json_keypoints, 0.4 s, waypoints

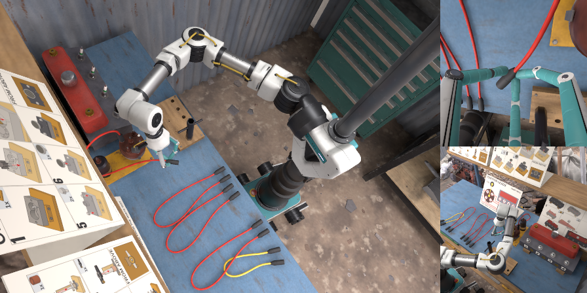R 506 -246 82, -14 20 -97, -41 -90 -13, 10, tips 0 -16 199, 6 7 196, -5 7 196. Camera 664 140 1218, -29 -28 -91, -87 47 13
{"arm": {"points": [522.4, -269.3, 198.8, 512.2, -232.0, 84.2, 500.1, -259.1, 80.4], "thumb": [0.0, -16.3, 198.7], "index": [6.1, 6.6, 196.2], "middle": [-5.2, 7.1, 196.2]}}

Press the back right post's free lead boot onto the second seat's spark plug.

{"arm": {"points": [492.1, -280.0, 311.7, 516.9, -256.8, 195.4, 503.4, -286.4, 191.2], "thumb": [0.0, 11.9, 187.7], "index": [-5.8, -13.3, 188.3], "middle": [2.8, -11.9, 190.3]}}
